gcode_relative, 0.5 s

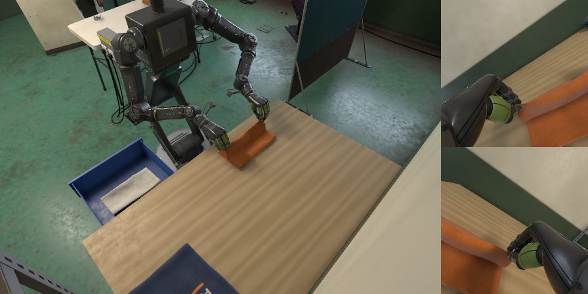R 592 -119 890, 50 11 -86, 86 -2 50, 0, tips 16 39 124, 22 52 126, 3 51 125, -13 47 121, -28 49 109. L 594 125 891, 51 -13 -85, -86 2 -51, 0, tips 15 -38 124, 20 -52 126, 4 -49 125, -13 -47 122, -28 -48 110. Base. Camera 1214 -682 1849, -50 42 -76, 68 73 -5

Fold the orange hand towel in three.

T1 G91 G1 X-22.2 Y-0.8 Z-27.0 A-0.1 B-5.7 C-0.5 S0.0
T2 G91 G1 X-21.9 Y-0.3 Z-26.6 A0.0 B-5.7 C0.1 S0.3
